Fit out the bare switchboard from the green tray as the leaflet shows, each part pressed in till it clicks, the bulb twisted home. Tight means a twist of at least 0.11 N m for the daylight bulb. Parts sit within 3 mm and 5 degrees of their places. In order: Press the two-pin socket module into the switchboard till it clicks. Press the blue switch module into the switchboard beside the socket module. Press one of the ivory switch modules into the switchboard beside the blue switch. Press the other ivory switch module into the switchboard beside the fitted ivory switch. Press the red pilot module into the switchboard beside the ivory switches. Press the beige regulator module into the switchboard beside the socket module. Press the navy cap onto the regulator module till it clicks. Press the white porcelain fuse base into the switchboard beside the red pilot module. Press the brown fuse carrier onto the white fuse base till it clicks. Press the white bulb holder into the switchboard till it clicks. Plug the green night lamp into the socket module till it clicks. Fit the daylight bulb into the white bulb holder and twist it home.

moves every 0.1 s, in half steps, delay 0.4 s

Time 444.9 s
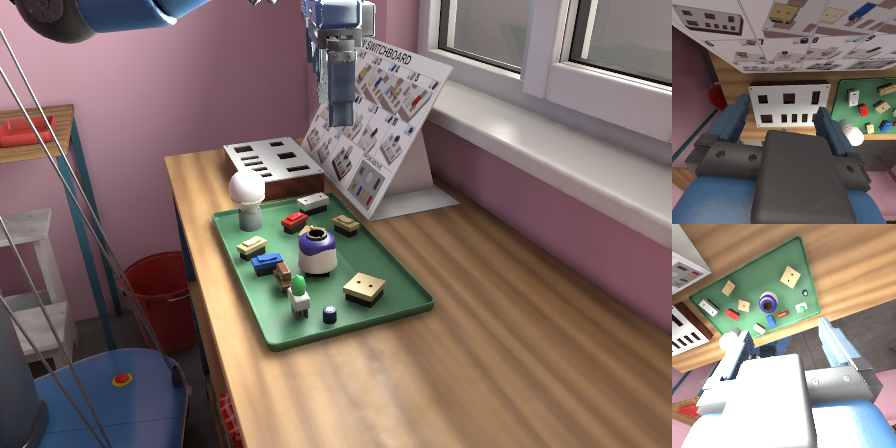C527 R495543413500600500514500401094e419509415 L486554537500600500515500401094e408506528

hold
B501497500
B503490500
B507479501
B510469501
B513461501
B516453501
B518446501
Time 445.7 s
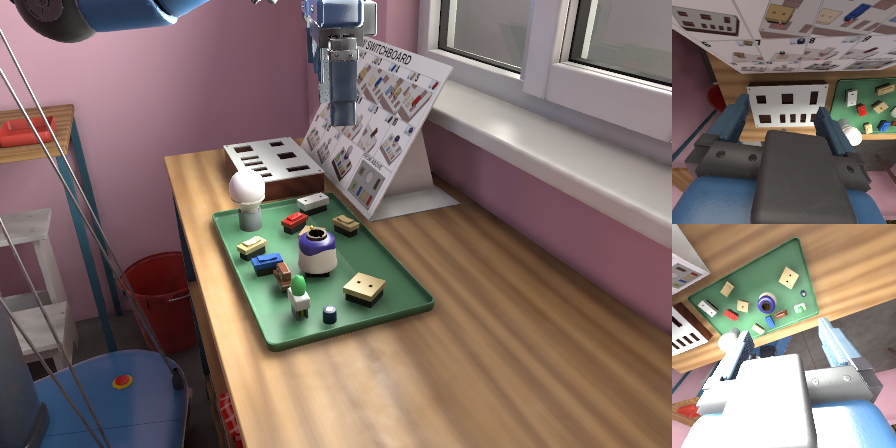C527 R497542410500600499514499401094e421509410 L488554534500600499515499401094e410506524

B519442501
B520440502
B521439502
B520439502
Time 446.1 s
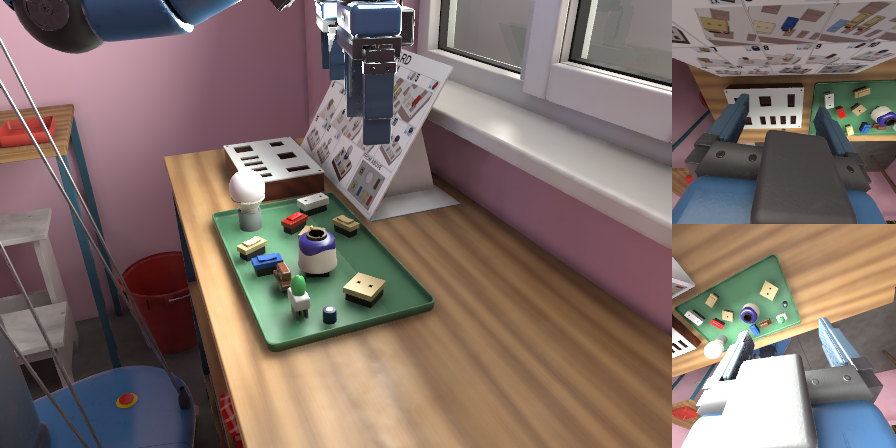C527 R507543390500600500514500401094e431509391 L498554514500600500515500401094e419506505

R500500500 L500500500 B519442501
B518446501
B517451501
B514458501
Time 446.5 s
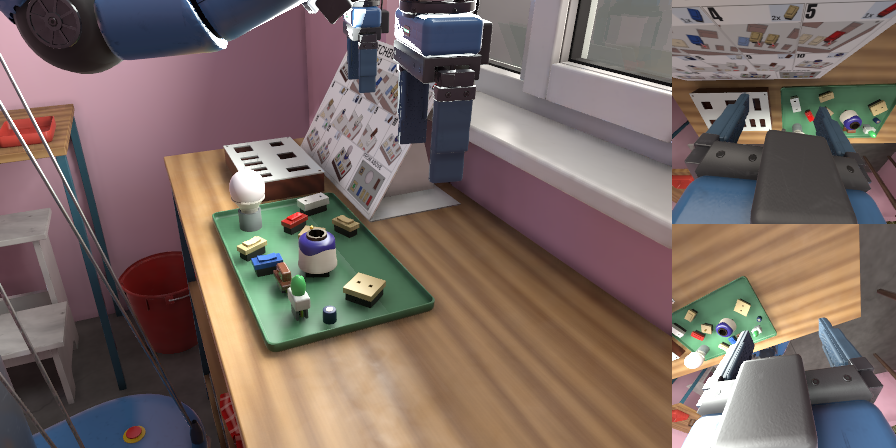C527 R520543365500600500515500401094e444509366 L511554489500600500516500401094e432506480

B511466501
B508476501
B505486501
hold
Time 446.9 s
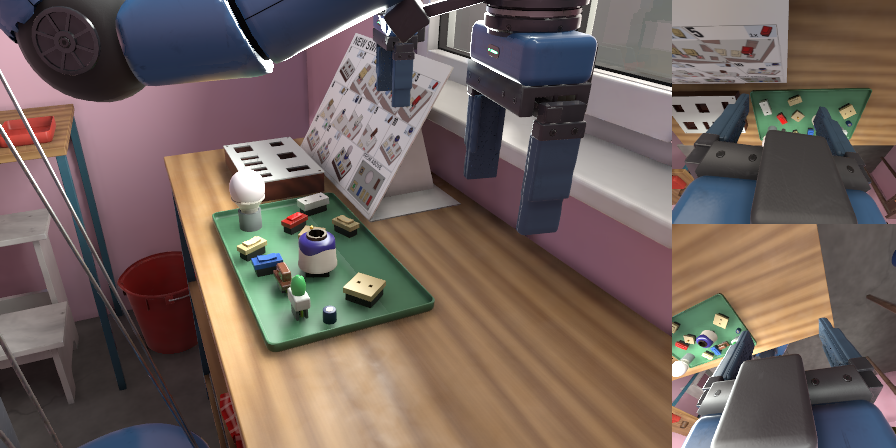C527 R532544345500600500515501401094e455509346 L521554469500600500516500401094e442506459

hold
hold
hold
hold
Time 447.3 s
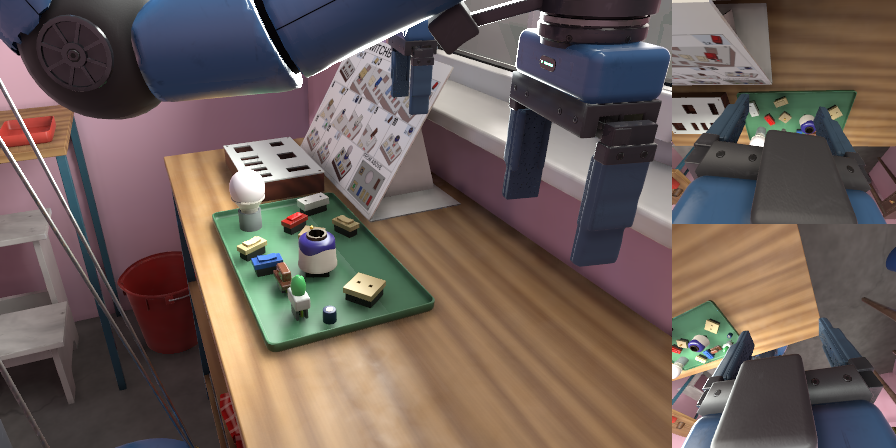C527 R535544338500600501515501401094e459509339 L525554462500600500516500401094e446506452

hold
L499512492500502500500
L494526485500506500465
L484542465500514500500
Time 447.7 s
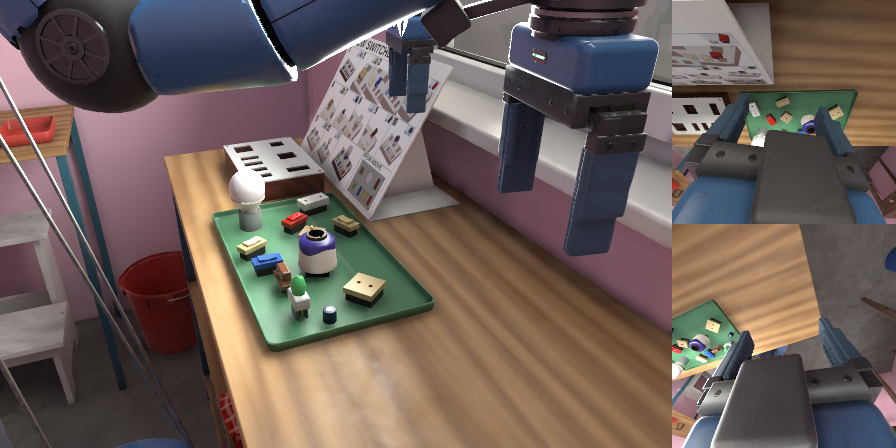C527 R535543340500600500516500401094e459509340 L524554464500600500516500401094e445506453

L478552443500522500500
L472558424500528500500
L469562412500532500500
L465564406500534500500
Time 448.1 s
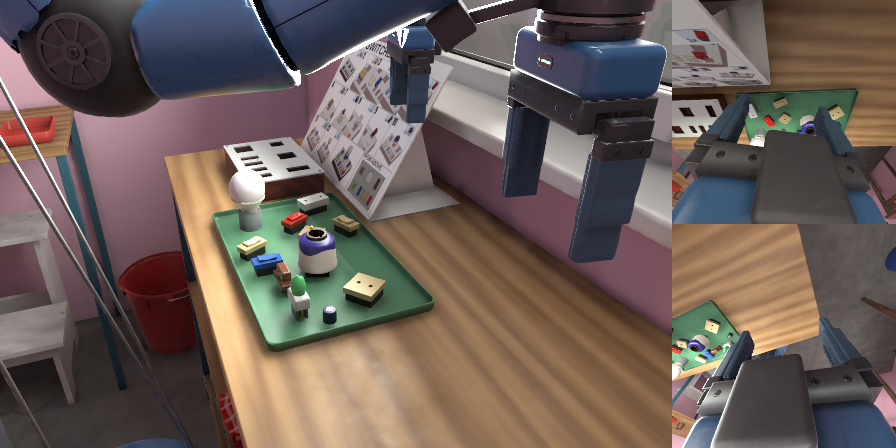C527 R535543339500600500515500401094e459509339 L523560459500600500511500401093e443508451

L467562405500534500500
L467560408498534499500
L466560409498534499500
L468560413500532500500
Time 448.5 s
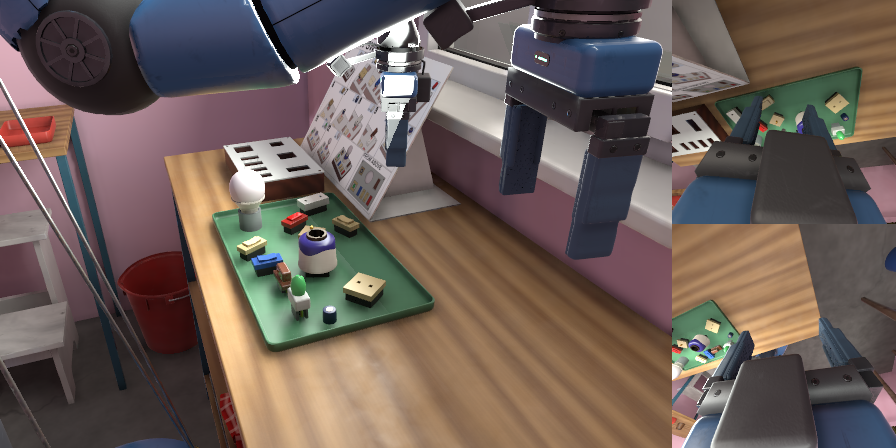C527 R535543339500600500515500401094e459509339 L516574440500600500487500401059e437512444

L470560420500530500500
L475554434498524499500
L483546450498518499500
L490536470500512500500
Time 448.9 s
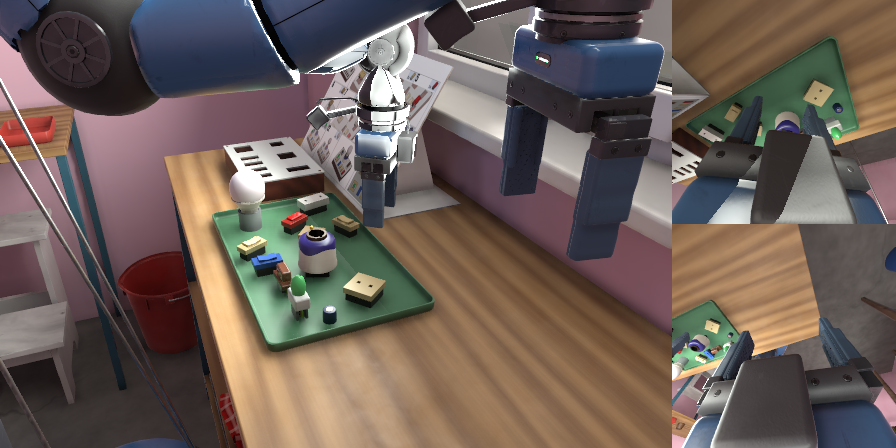C527 R535543339500600500515500401094e459509339 L509588420500600501462501408059e433513437

L495524486500506500500
L496512495
hold
hold
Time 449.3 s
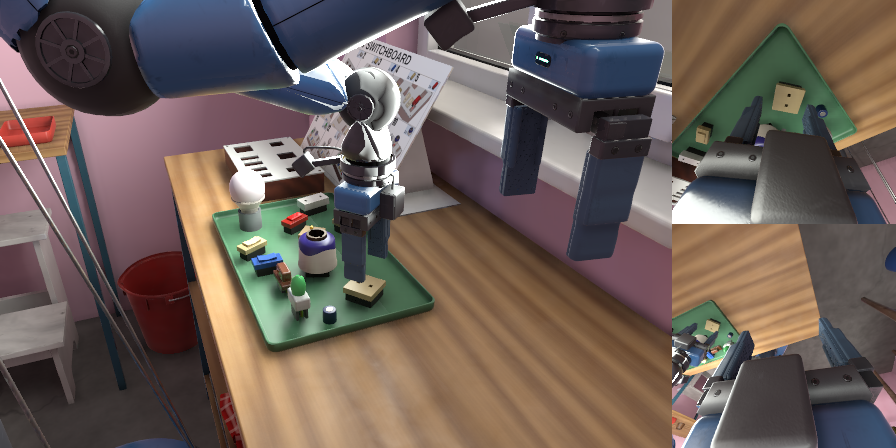C527 R535543339500600500515500401094e459509339 L505598408500600501448501414059e434512432

hold
hold
L500506503
L500514503
L500516503
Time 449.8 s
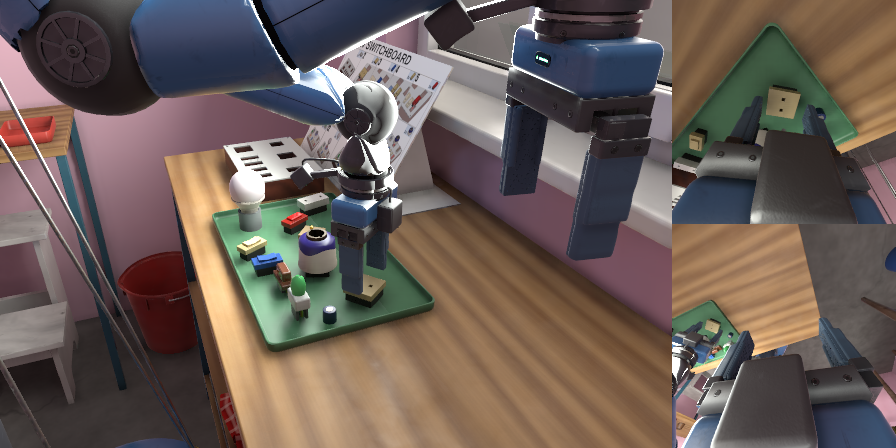C527 R535543339500600500515500401094e459509339 L505600407500600501448501415059e434511432

L500512503
L499508502
L499504502500500500460
L500502500500500500460
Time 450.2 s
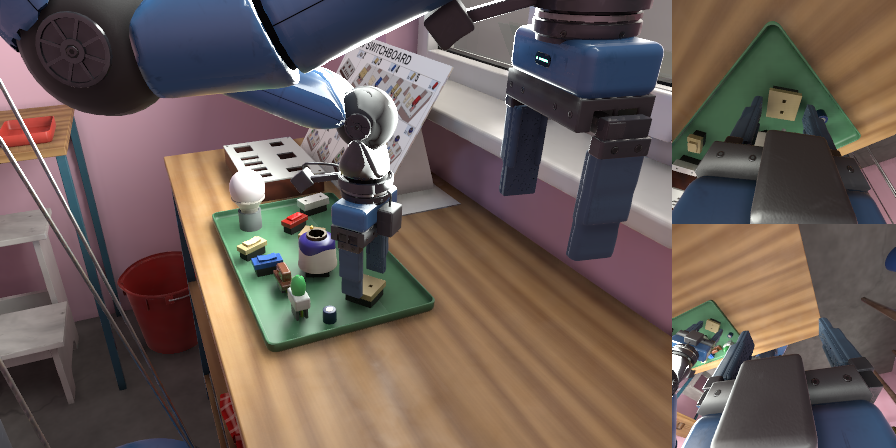C527 R535543339500600500515500401094e459509339 L505603408500600501448501415059e436511431

L500502500500500500460
L500500500500500500460
L500500500500500500490
L500500500500500500490
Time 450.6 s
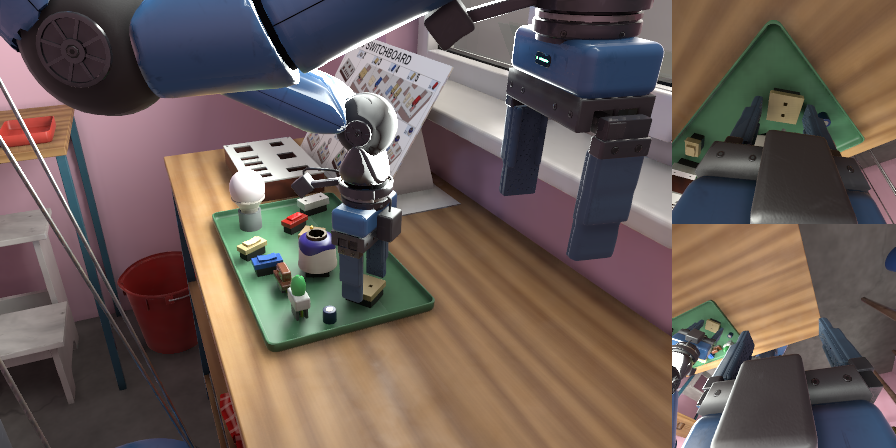C527 R535543339500600500515500401094e459509339 L505604408500600501448501415052e437510431

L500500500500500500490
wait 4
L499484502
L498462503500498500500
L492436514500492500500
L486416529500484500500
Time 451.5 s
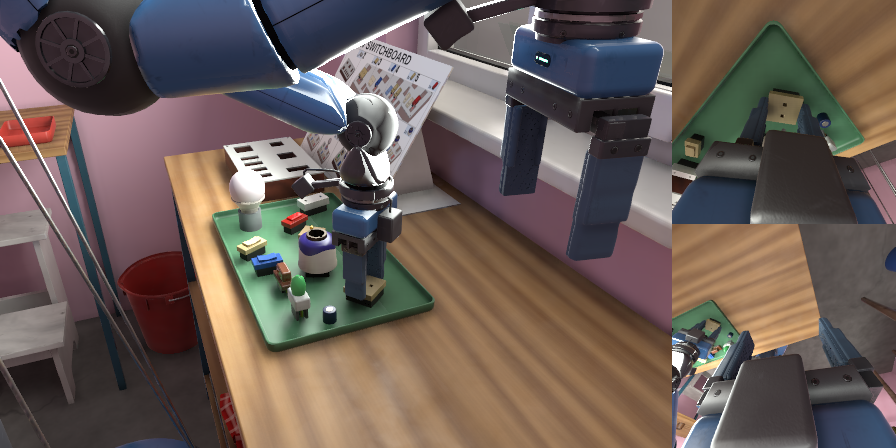C527 R535543339500600500515500401094e459509339 L505604408500600501448501415044e437510431

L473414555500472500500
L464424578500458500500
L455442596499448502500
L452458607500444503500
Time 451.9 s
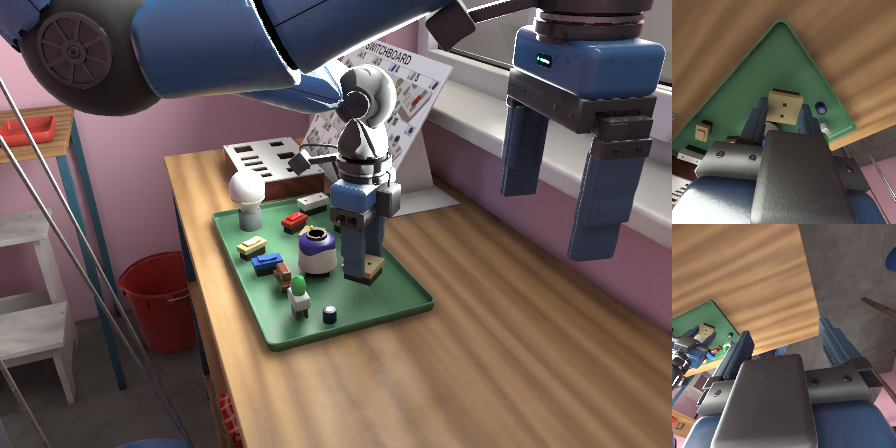C527 R535543339500600500515500401094e459509339 L503591411501600500453501412045e428515435

L450472610502440501500
L449480611502438501500
L449490611502438501500
L447496613502438501500
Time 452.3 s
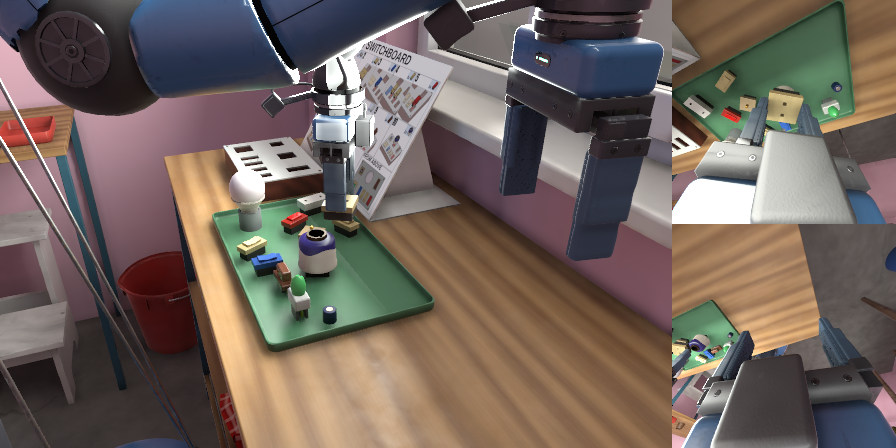C527 R535543339500600500515500401094e459509339 L494577431500600500488500401044e415520443

L446500615502438501500
L447504613502438501500
L449508614502438501500
L449510614502438501500
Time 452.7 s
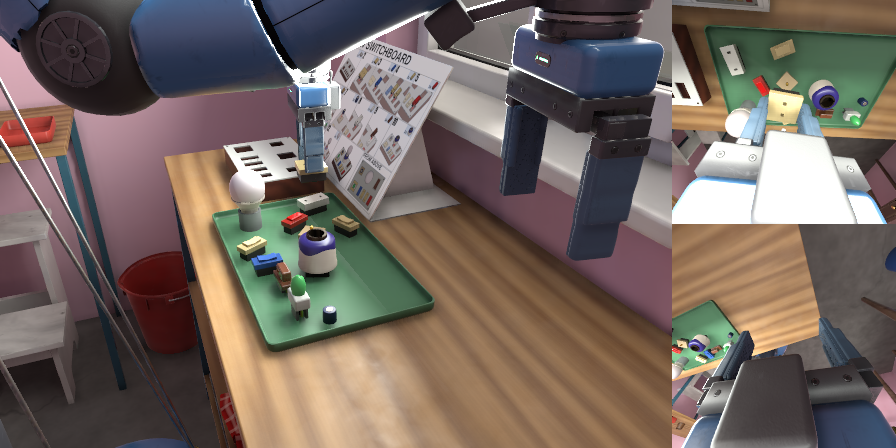C527 R535543339500600500515500401094e459509339 L482574456500600500534500406044e403522447

L449512614502438501500
L447512613503438500500
L447514613503440500500
L449516614502440501500
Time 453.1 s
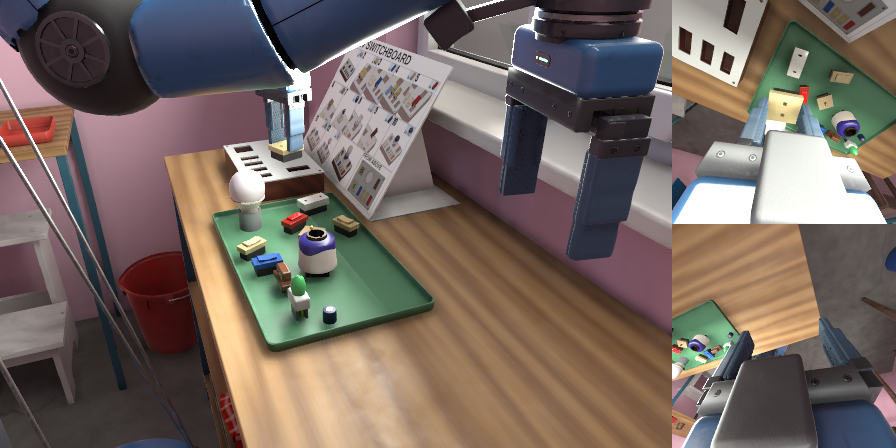C527 R535543339500600500515500401094e459509339 L471576481500600499573500432044e398522448

L449518614502438501500
L450520613502438501500
L450526610502440501500
L452530604502444501500
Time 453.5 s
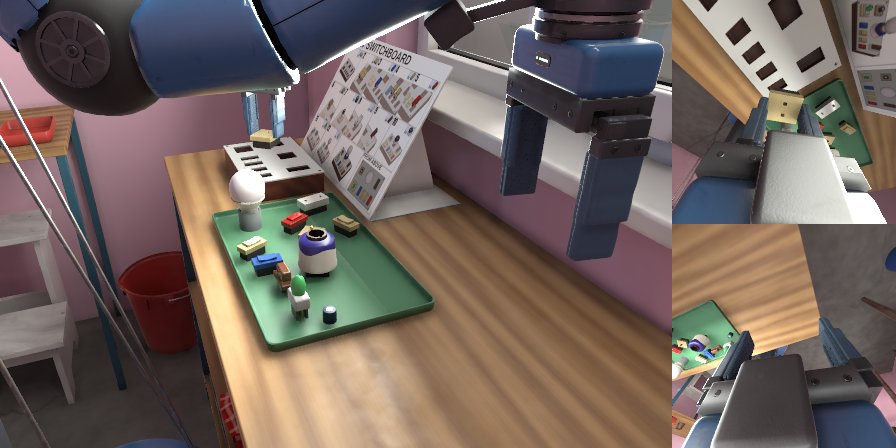C527 R535543339500600500515500401094e459509339 L459579505500600499596500472044e400522452

L459534587503454500500
L469536567503464500500
L482534541500478500500
L490526520500490500500
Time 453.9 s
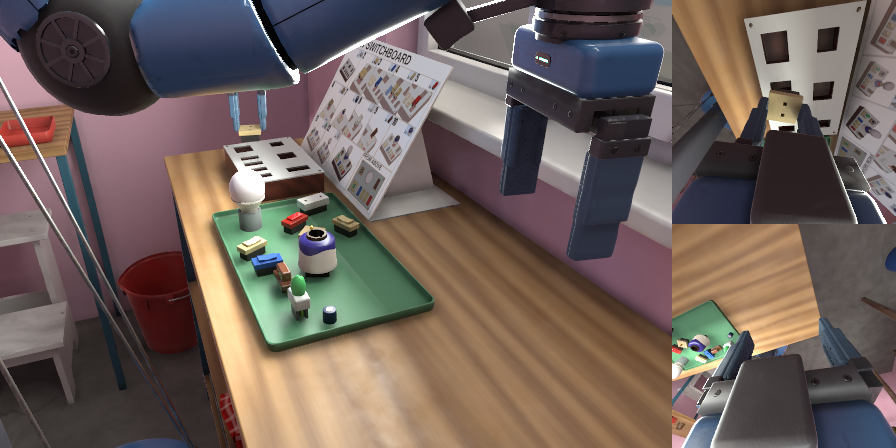C527 R535543339500600500515500401094e459509339 L448584529499600499599501517044e405520463

L497514508
hold
L500500500500498500500
hold
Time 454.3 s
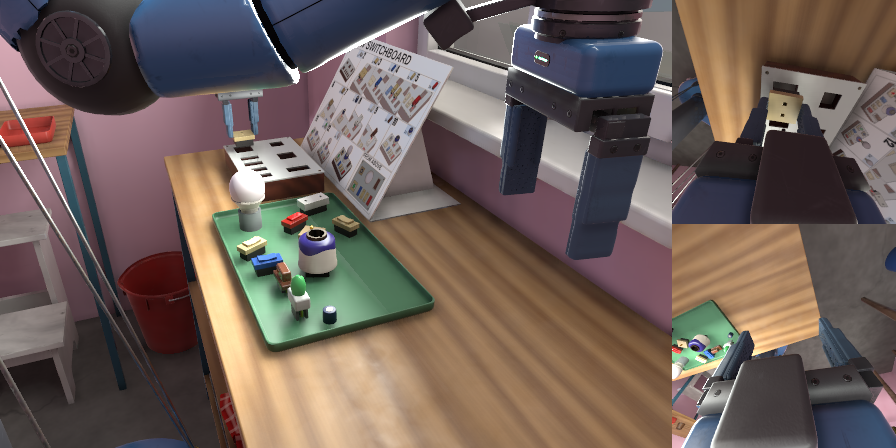C527 R535543339500600500515500401094e459509339 L443592539500600499594501534044e407518470

hold
hold
hold
L500500500502500501500
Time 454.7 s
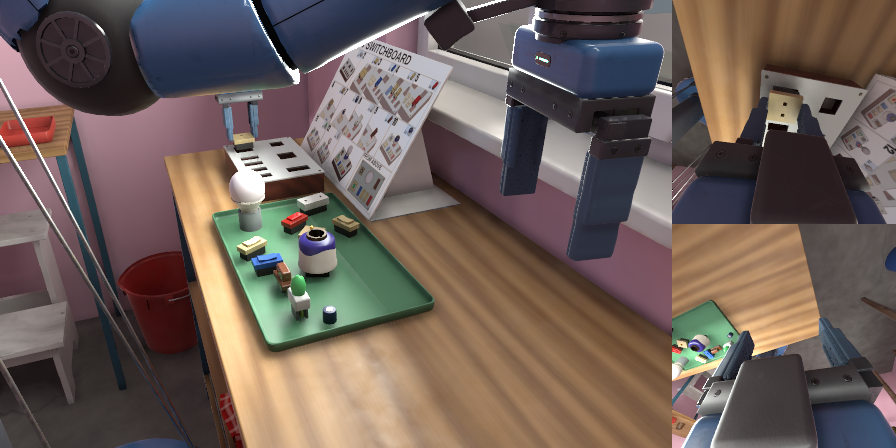C527 R535543339500600500515500401094e459509339 L443592539500600499593501536044e407518470

L498502499
L497504500503500500500
L497508500
L500510500
L500512500
L499512502
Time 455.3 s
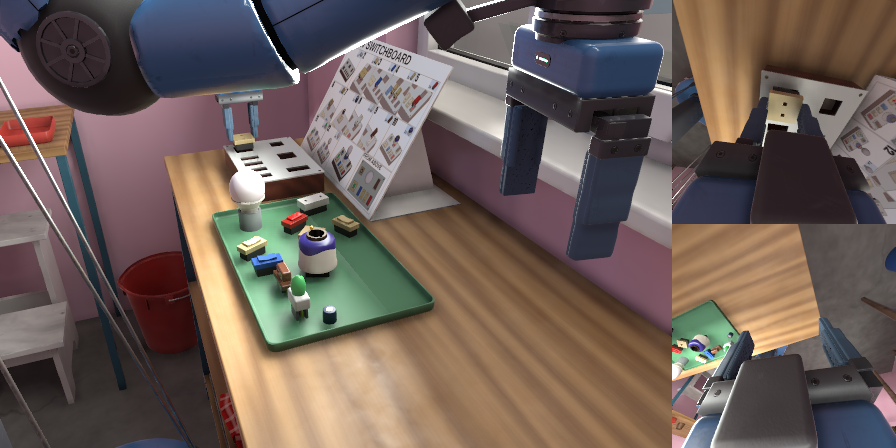C527 R535543339500600500515500401094e459509339 L443593539499600500593501536044e407518470

L499512502
L499510502
L499510502
L499510502
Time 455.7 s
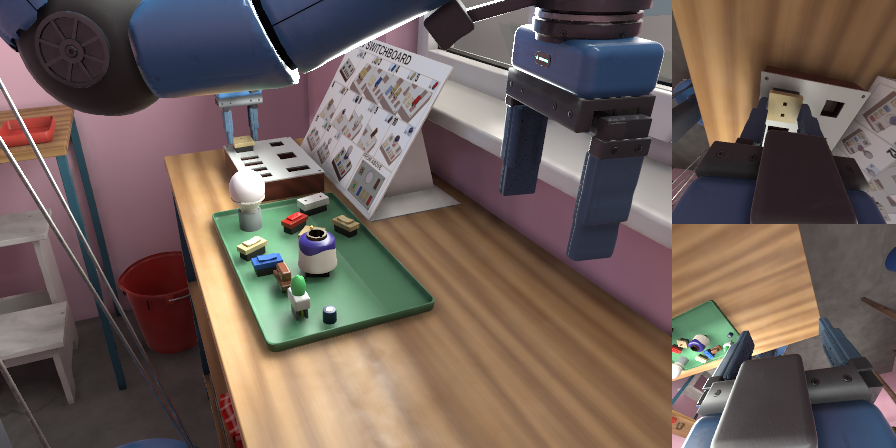C527 R535543339500600500515500401094e459509339 L443595539499600501593500536044e407518470

L499514502
L499518502
L499522502
L499526502
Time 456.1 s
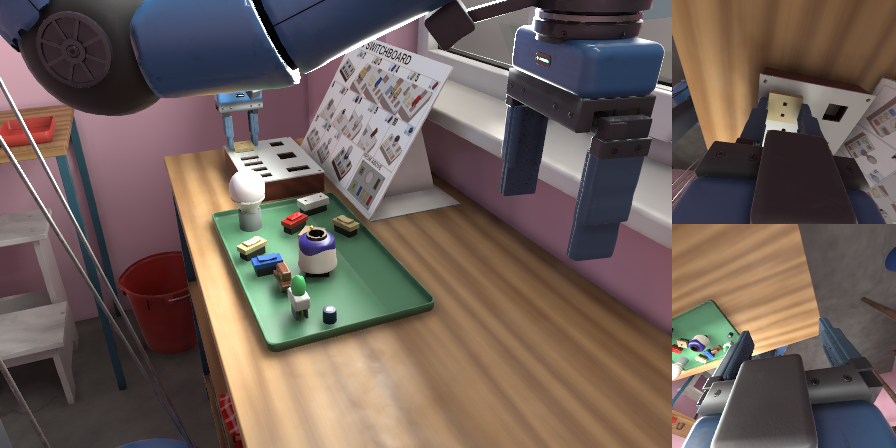C527 R535543339500600500515500401094e459509339 L443597539500600501593500536044e407518471

L500504503500500500500
hold
hold
hold
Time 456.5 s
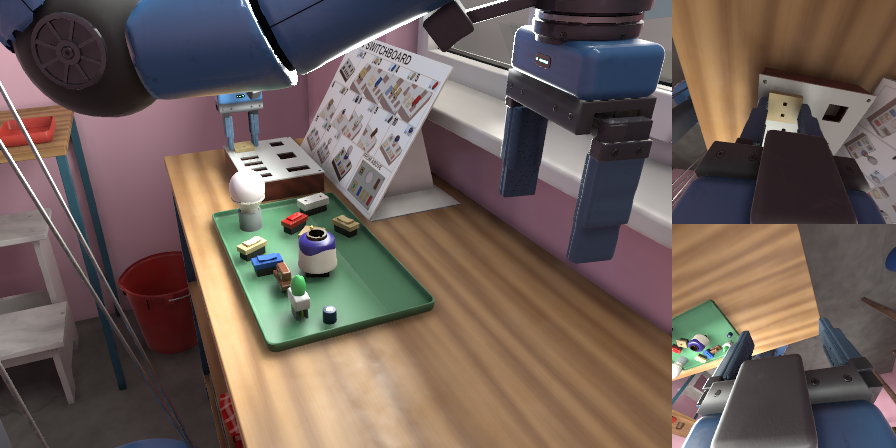C527 R535543338500600500515500401094e459509339 L443597539499600501593500536044e408517472

hold
hold
L498500503502500501500
L498498503
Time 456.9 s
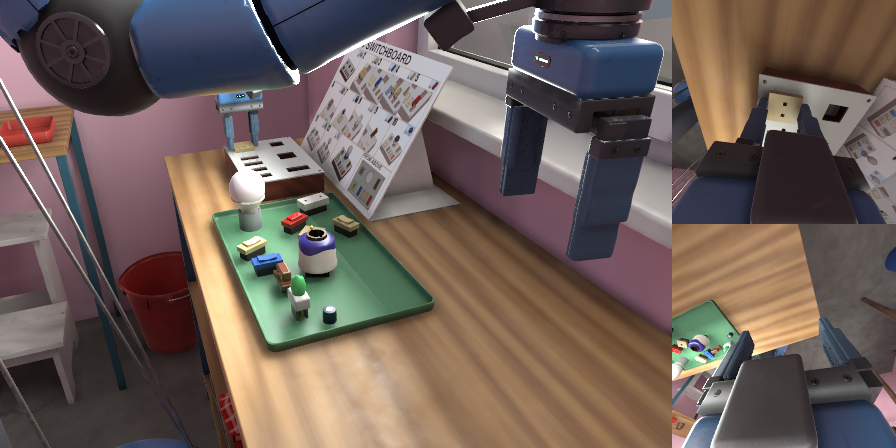C527 R535543339500600500515500401094e459509340 L443597539499600500593501536044e407518471

L499496502
hold
hold
L499496502502500501512
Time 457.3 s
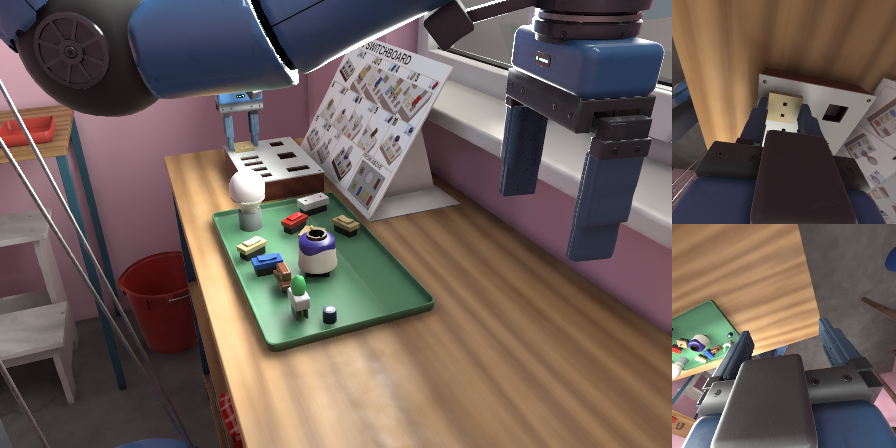C527 R535543339500600500515500401094e459509339 L443597539499600500593501536044e407518471

hold
hold
hold
L498498499500500500500
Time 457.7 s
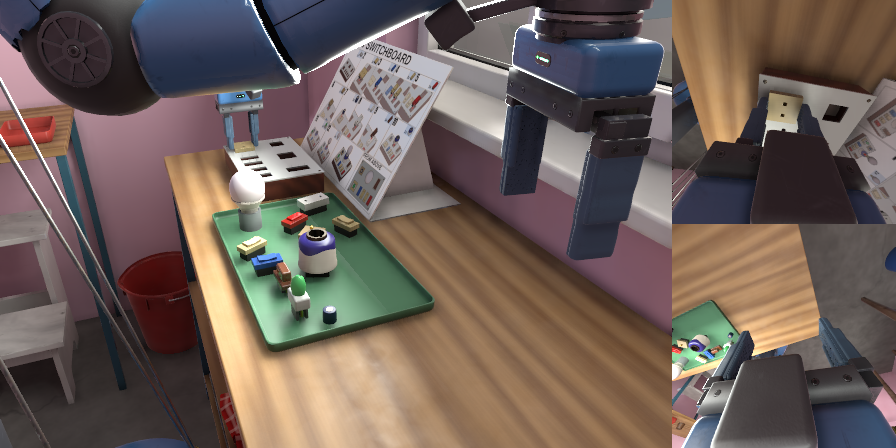C527 R535543339500600500515500401094e459509339 L443597539499600501593501536044e407518471

L498486496
L501470488500500500497
L509458462
L515454431
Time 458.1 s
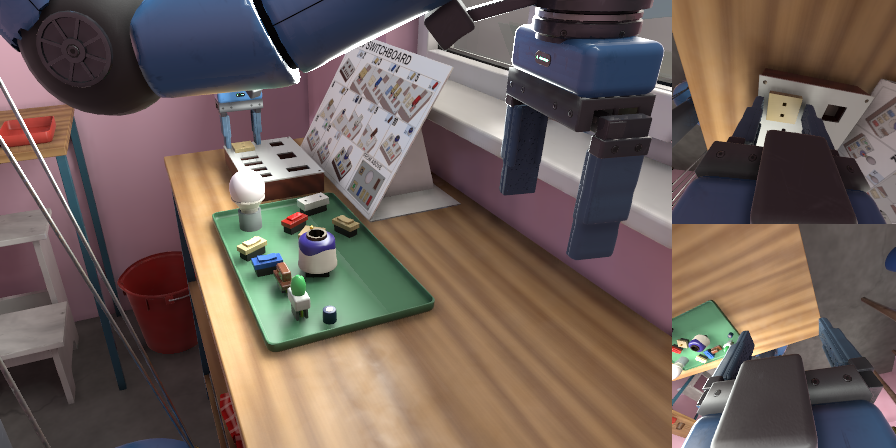C527 R535543339500600500515500401094e459509339 L443597540499600501593501536056e407518471

L520458407
L522466391
L522472384498498499500
L523478382
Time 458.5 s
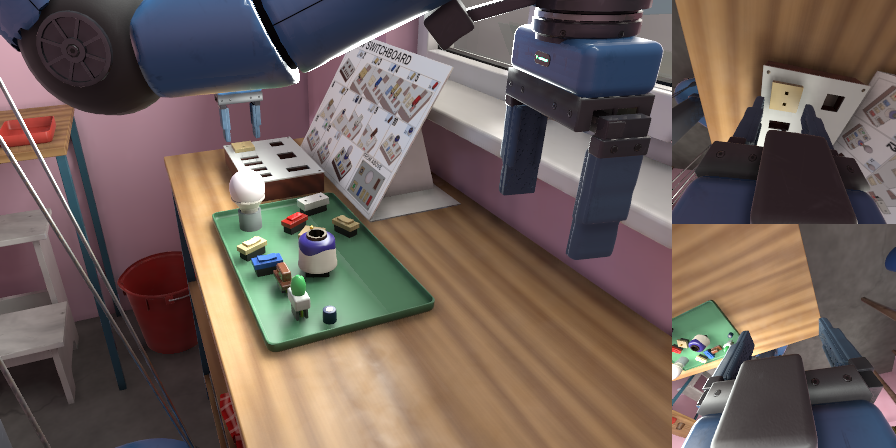C527 R535543339500600500515500401094e459509339 L444590534499600501593500536053e404520463

L526482382
L526484382
L525486381498498499500
L525488381
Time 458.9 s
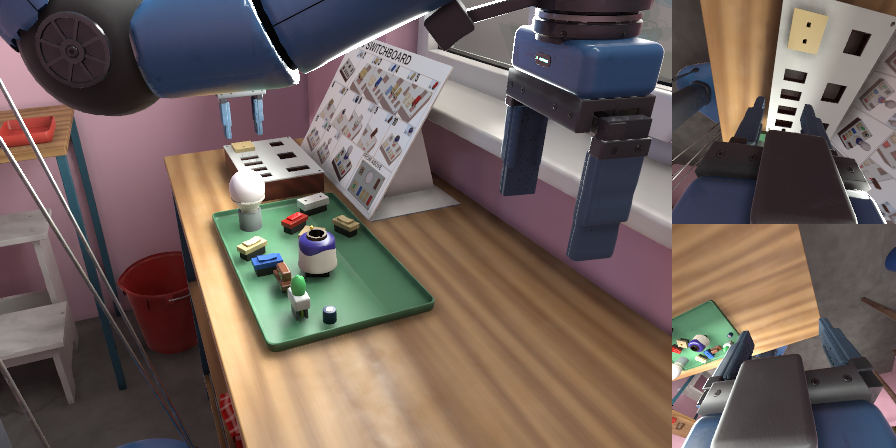C527 R535543339500600500515500401094e459509339 L450582510499600502593500536053e396522448

L525492381
L525496381497498500500
L525500381
L525506381
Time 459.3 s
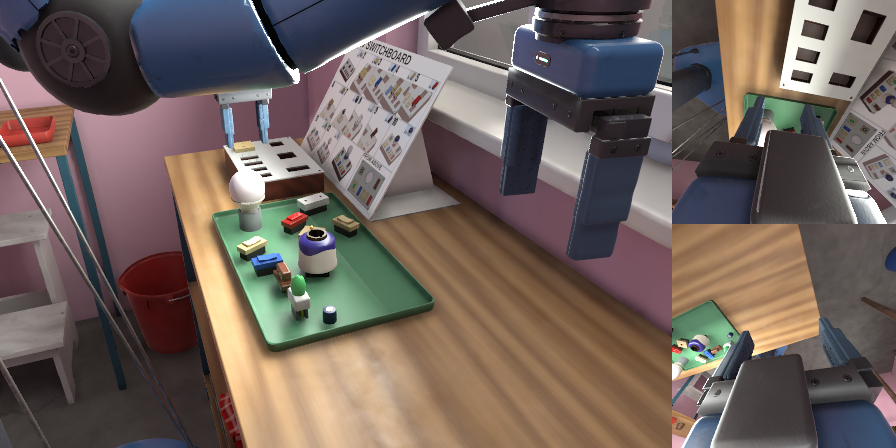C527 R535543339500600500515500401094e459509339 L455578484500600502593500537053e386522442

L525516381
L525526384498498499500
L522544394
L520560410
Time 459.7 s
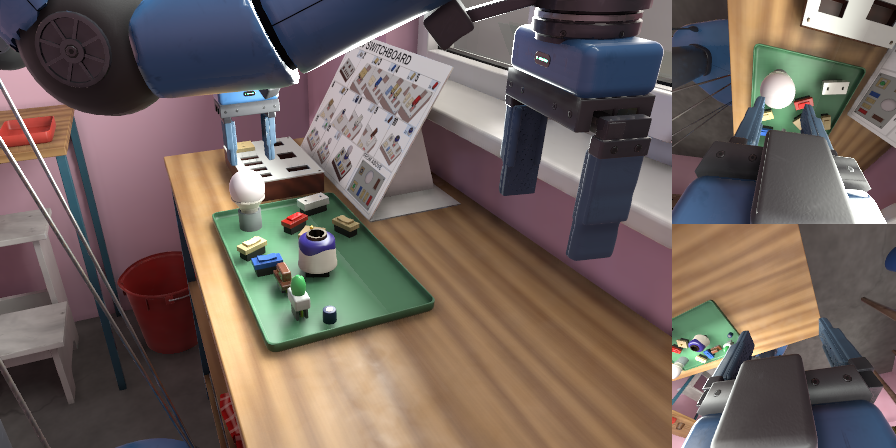C527 R535543339500600500515500401094e459509339 L461578458499600502593500538053e383522445

L514566435
L509564462
L503552482
L499534494
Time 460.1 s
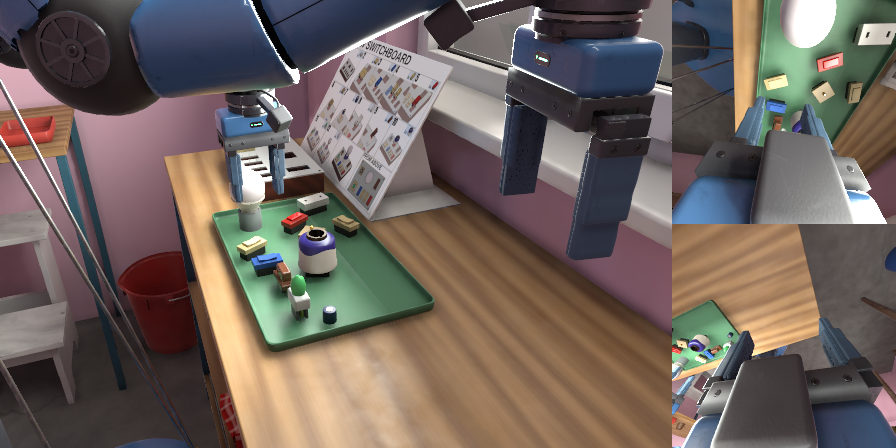C527 R535543339500600500515500401094e459509339 L466585434499600502592500538053e389522447

L500516497
hold
hold
hold
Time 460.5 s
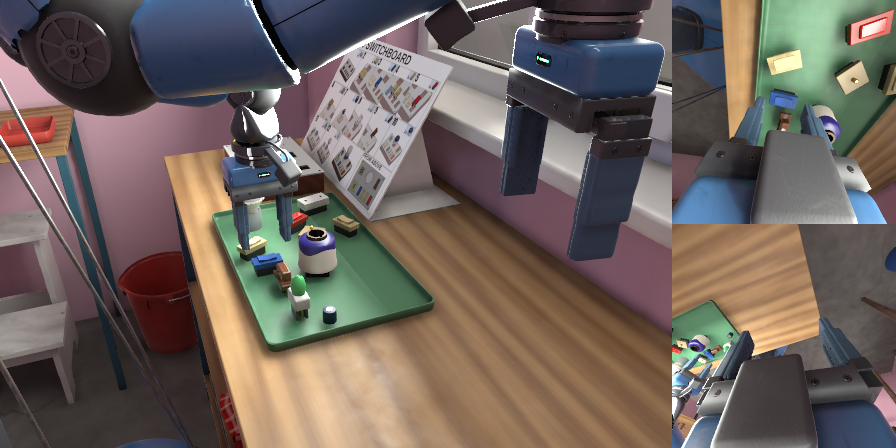C527 R535543339500600500515500401094e459509339 L468598427499600502592500539053e393522446

L501504498500506500500
L502508497500510500500
L501512498498506499500
L500516500
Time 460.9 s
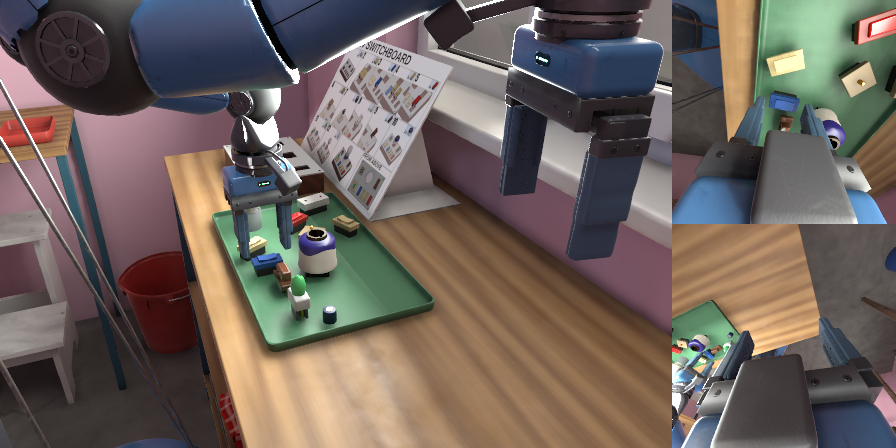C527 R535543339500600500515500401094e459509339 L468599426500600501592500539053e393522446

L500516500
L500514500497500500500
L500510500
L500504500500500500460
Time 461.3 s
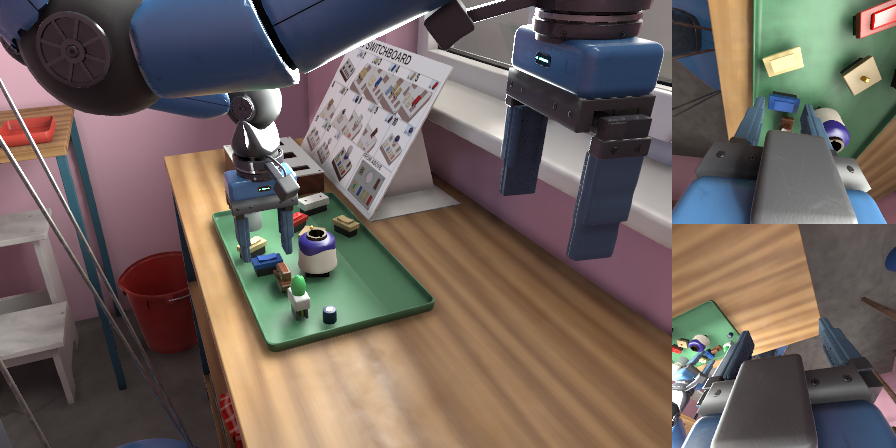C527 R535543339500600500515500401094e459509339 L468602426500600501594500534053e394522446

L500502500500500500460
L500502500500500500460
hold
L500500500500500500460
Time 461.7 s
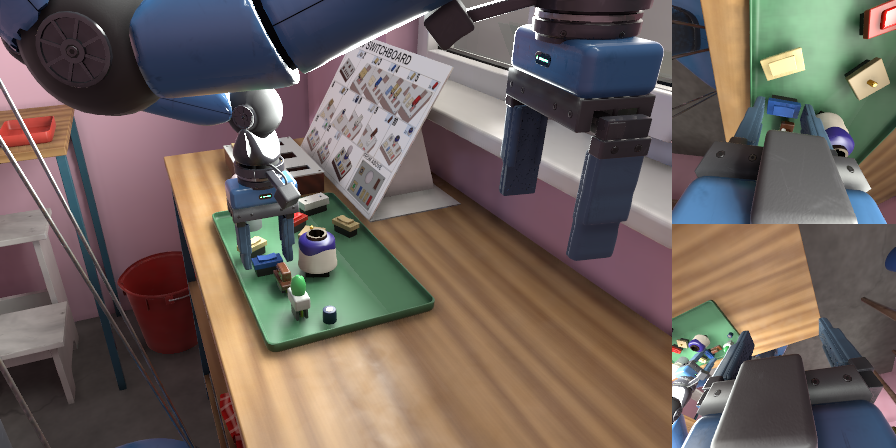C527 R535543339500600500515500401094e459509339 L469604426500600500594500534053e394522446

L500500500500500500490
L500500500500500500490
L500500500500500500490
hold
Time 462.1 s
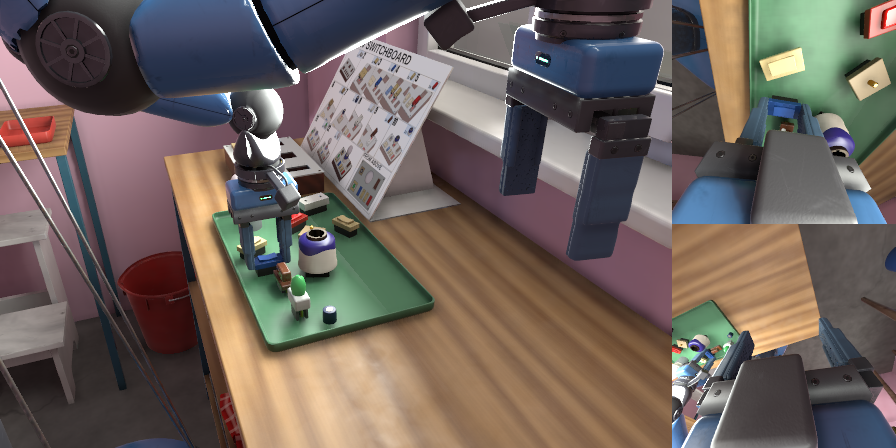C527 R535543339500600500515500401094e459509339 L469604426500600499594500534044e395522446

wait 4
L499484502
L499466502
L497444508
L497424518
L493414540
L487414560
L483428582
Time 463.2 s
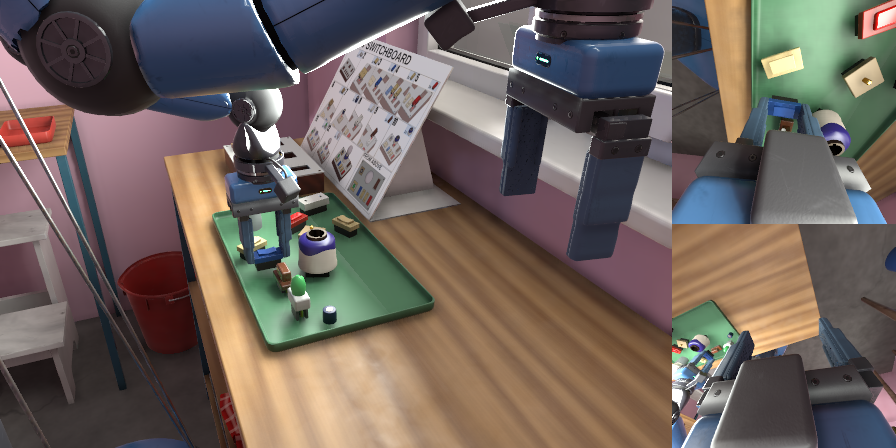C527 R535543339500600500515500401094e459509339 L468599426500600499594500534044e392522446

L481446598
L478464606
L479476612
L477488613
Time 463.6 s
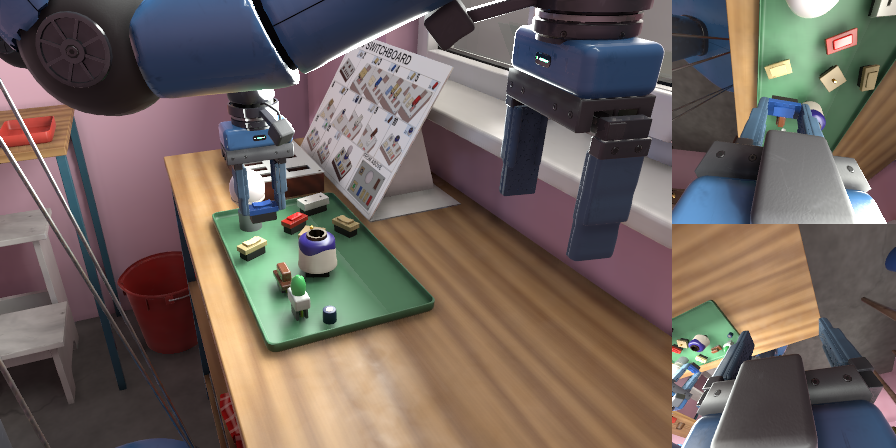C527 R535543339500600500515500401094e459509339 L466581437501600499594500534044e386522447

L477498613
L478504616
L478508616
L479512614
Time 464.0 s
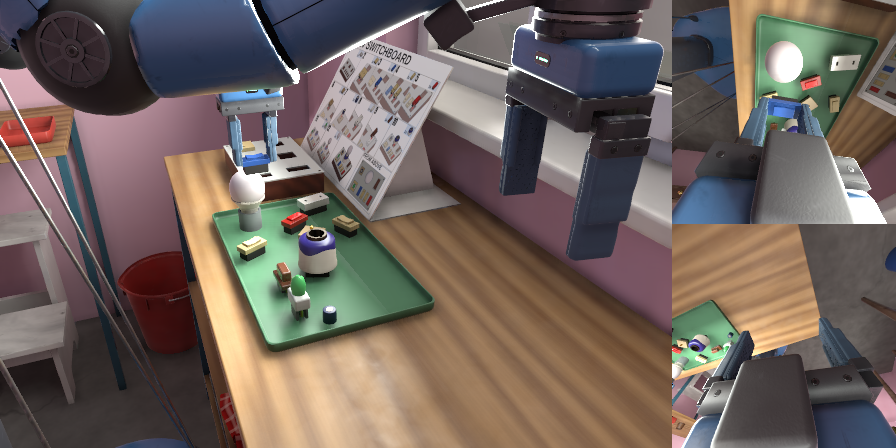C527 R535543339500600500515500401094e459509339 L462573460500600498594500534044e384522443

L479516614
L477520613502498501500
L477526613
L479534607
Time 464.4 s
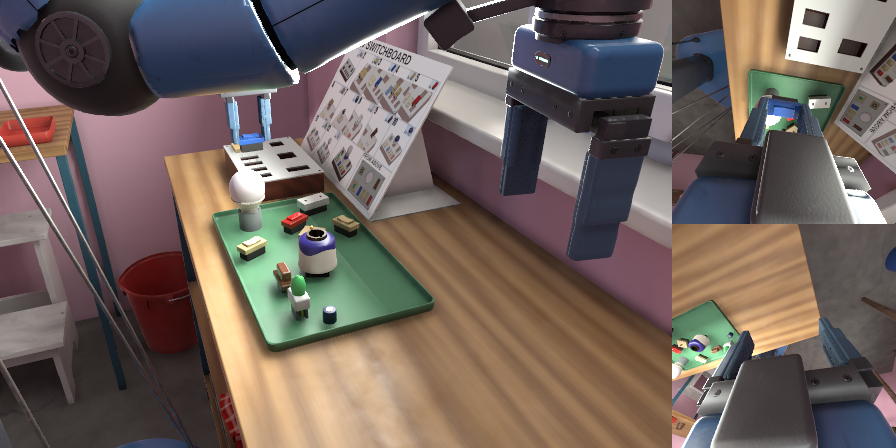C527 R535543339500600500515500401094e459509339 L457574485500600499594500534044e390522444

L481542596
L486548572
L491548548503500500500
L495540526
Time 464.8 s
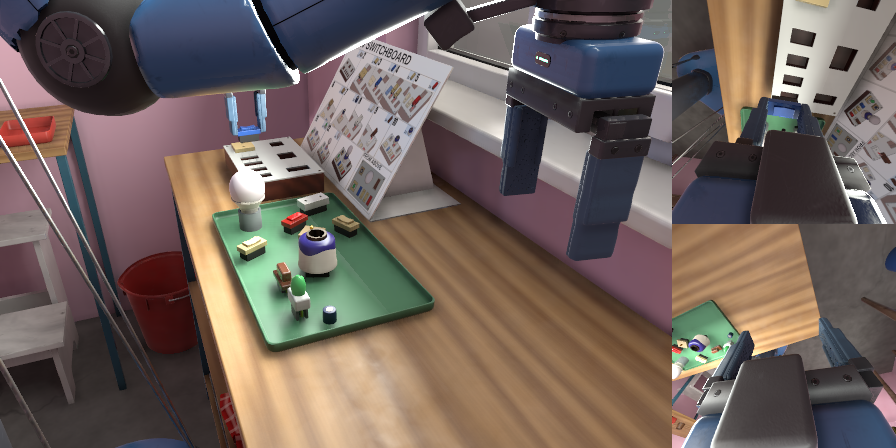C527 R535543339500600500515500401094e459509339 L452580510500600499594500535044e399522453

L497528510
hold
L499502502
hold
